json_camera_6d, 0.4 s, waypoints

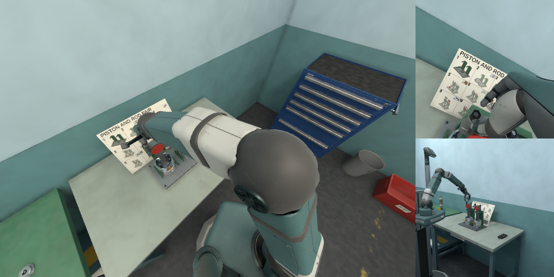R -285 22 615, -18 65 73, -57 -68 47, 16, tips 15 25 124, 15 69 126, 7 43 74. Base. Head 26 55. Camera 841, 0 -57 -82
{"arm": {"position": [-0.285, 0.022, 0.615], "rotation": [-0.804, 0.331, -0.495, -0.566, -0.680, 0.466], "gripper": 0.016, "thumb": [0.015, 0.025, 0.124], "index": [0.015, 0.069, 0.126], "middle": [0.007, 0.043, 0.074]}, "base": [0.000, 0.000, 0.000], "head": [0.460, 0.961]}

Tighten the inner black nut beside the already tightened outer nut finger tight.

{"arm": {"position": [-0.261, -0.013, 0.600], "rotation": [-0.514, 0.789, -0.338, -0.855, -0.501, 0.132], "gripper": 0.017, "thumb": [0.015, 0.025, 0.124], "index": [0.015, 0.069, 0.126], "middle": [0.007, 0.043, 0.074]}, "base": [0.000, 0.000, 0.000], "head": [0.461, 0.961]}
